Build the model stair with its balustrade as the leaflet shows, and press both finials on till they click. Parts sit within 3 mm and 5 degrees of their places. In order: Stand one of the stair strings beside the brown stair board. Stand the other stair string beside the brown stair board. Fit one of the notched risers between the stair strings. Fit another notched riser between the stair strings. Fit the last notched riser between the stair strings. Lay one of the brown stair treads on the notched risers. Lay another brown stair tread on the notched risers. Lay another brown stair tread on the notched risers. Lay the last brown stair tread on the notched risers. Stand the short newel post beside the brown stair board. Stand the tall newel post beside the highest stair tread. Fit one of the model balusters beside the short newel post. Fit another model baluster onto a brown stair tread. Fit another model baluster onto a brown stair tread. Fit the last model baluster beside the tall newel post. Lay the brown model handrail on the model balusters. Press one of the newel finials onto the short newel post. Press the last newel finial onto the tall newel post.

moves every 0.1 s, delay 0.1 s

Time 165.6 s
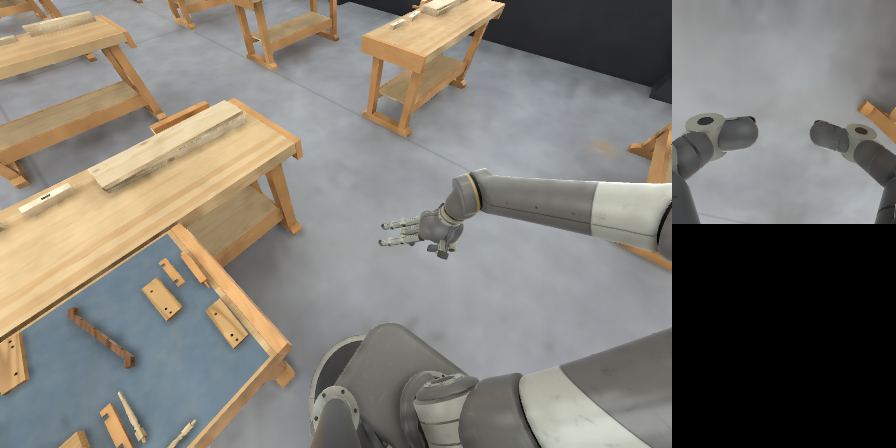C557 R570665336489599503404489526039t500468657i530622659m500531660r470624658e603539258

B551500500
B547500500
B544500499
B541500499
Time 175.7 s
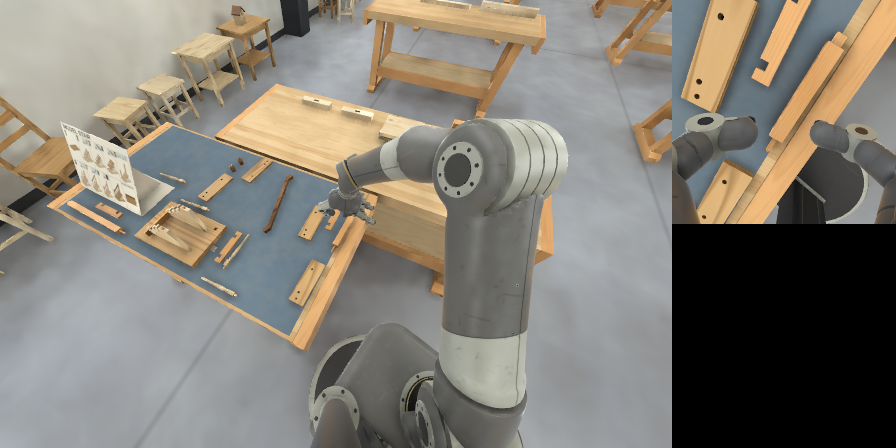C557 R504683380491597521599511491039t500468657i530622659m500531660r470624658e541549301

R484510510503520501500
R490510507502514501500
R494510503501508500500
R497507502501504500500
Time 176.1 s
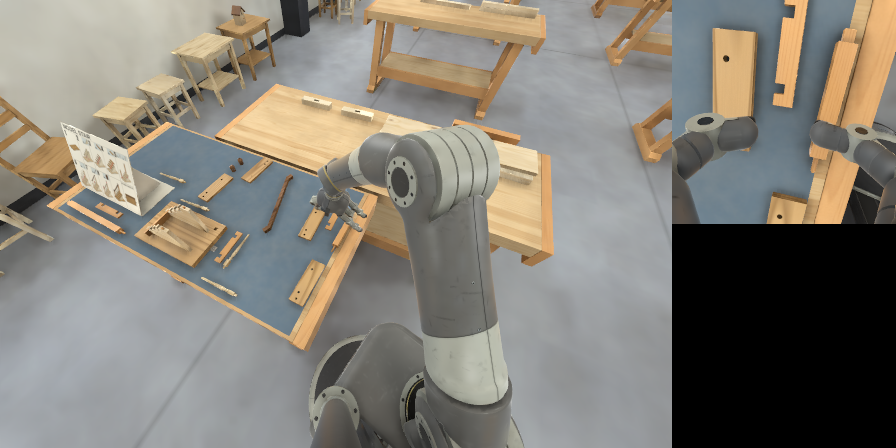C557 R498687385495597525592514464039t500468657i530622659m500531660r470624658e531552303

R499506500501501500500
hold
hold
hold
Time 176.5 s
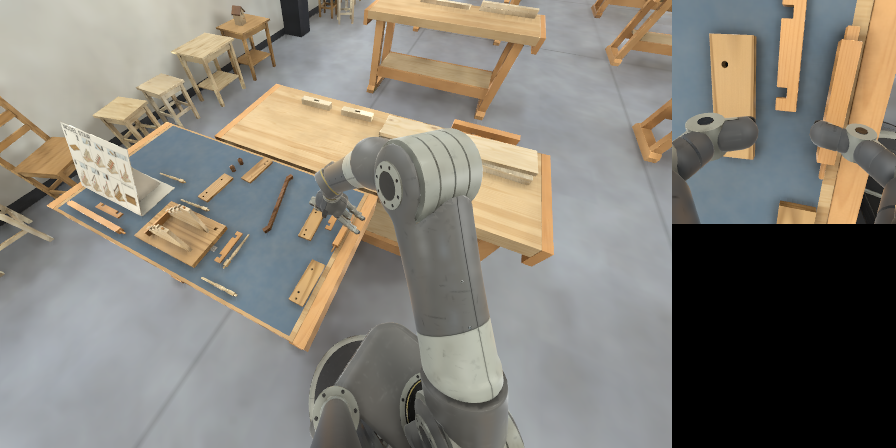C557 R497689385496596526592514463039t500468657i530622659m500531660r470624658e529553303

R494503503
R486506507
R479509511
R474511513
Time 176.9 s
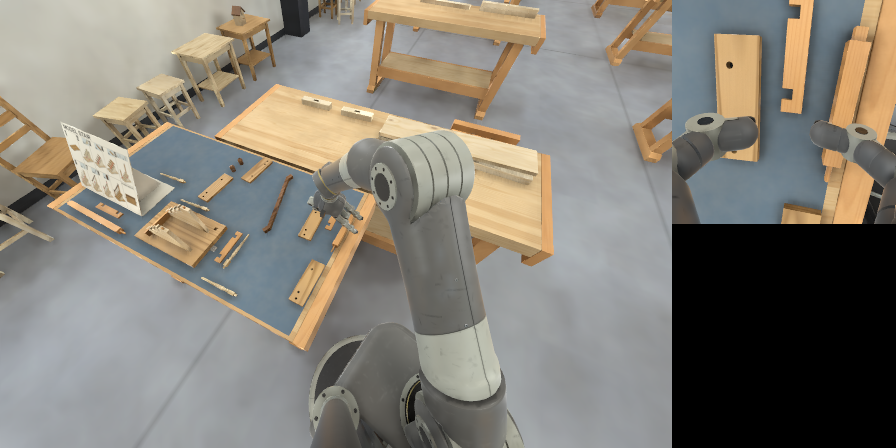C557 R493691387496596526592514463040t500468657i530622659m500531660r470624658e526557305

R471512515
R469513516
R467514517
R468514517
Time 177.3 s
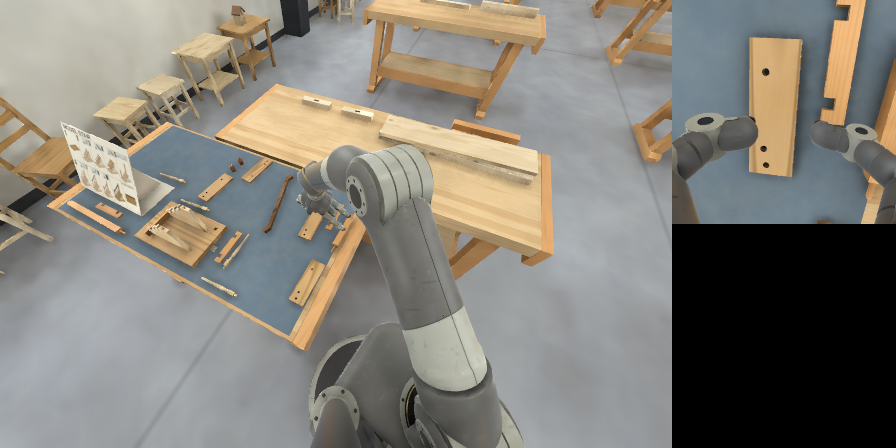C557 R480697394496597525592513463040t500468657i530622659m500531660r470624658e517568310

R471514515
R476515512
R486515507
R495515503e498513505
